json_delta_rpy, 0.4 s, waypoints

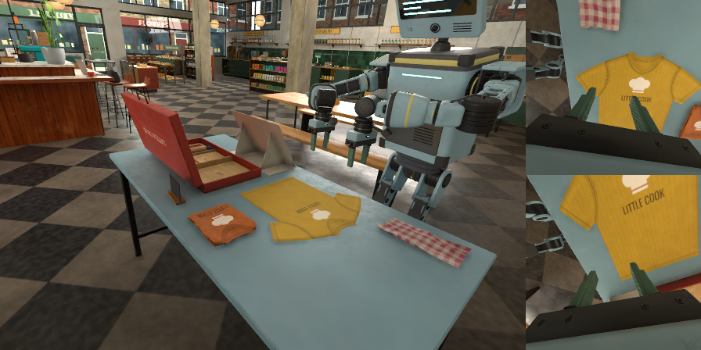R 488 -140 217, 0 -1 -100, 100 2 0, 58. L 484 72 221, -1 0 -100, 100 2 -1, 61. Base. Camera 1279 724 588, -46 -78 -41, -87 49 4

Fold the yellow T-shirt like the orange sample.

{"right": {"position": {"x": 20.5, "y": -25.0, "z": -52.1}, "rotation": {"roll": -3.6, "pitch": -0.3, "yaw": 4.5}, "grip": 0.49}, "left": {"position": {"x": 1.6, "y": 13.5, "z": -48.5}, "rotation": {"roll": 0.2, "pitch": -0.2, "yaw": 3.5}, "grip": 0.52}, "base": {"forward": -0.2, "left": 0.1, "turn_left": 0.0}}
